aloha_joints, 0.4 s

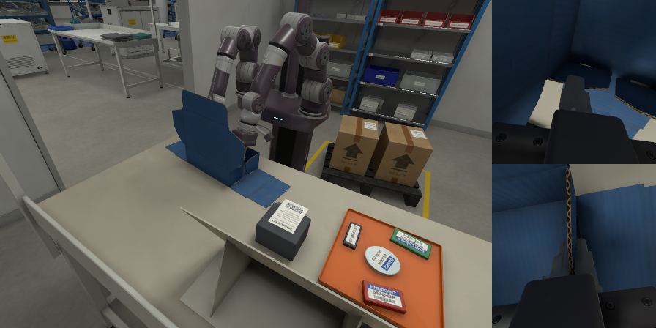R joints -15 2 73 76 -59 7 72, 476 -104 21, 43 0 -90, 0 -100 0, 9. L joints -9 26 17 105 -11 12 -72, 509 130 88, 34 -1 -94, -94 1 -34, 0. Torso joints 673. Base. Camera 1081 607 592, -66 -50 -56, -63 78 4
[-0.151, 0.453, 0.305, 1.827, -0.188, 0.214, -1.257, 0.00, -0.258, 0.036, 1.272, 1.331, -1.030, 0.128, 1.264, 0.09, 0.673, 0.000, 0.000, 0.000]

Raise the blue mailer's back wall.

[-0.150, 0.461, 0.305, 1.821, -0.188, 0.215, -1.257, 0.00, -0.237, 0.009, 1.324, 1.304, -1.050, 0.105, 1.273, 0.00, 0.672, 0.000, 0.000, 0.000]
